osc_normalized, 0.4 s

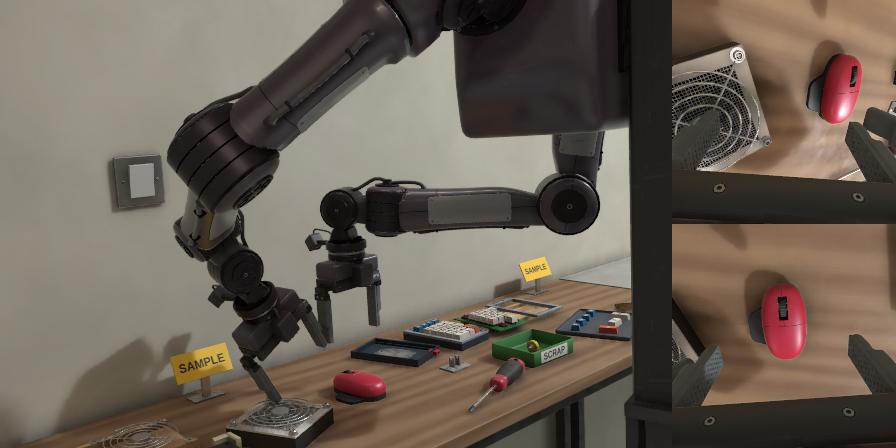R 438 -46 118, 0 0 -100, -10 -100 0, 110. L 444 94 89, -5 -50 -87, -10 -86 50, 110. Base. Camera -303 907 459, 62 -78 -13, -79 -62 -7

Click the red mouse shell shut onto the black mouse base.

[0.003, -0.002, 0.013, 0.000, 0.000, 0.000, -1.00, 0.000, 0.000, 0.000, 0.000, 0.000, 0.000, -1.00, 0.000, 0.000, 0.000]
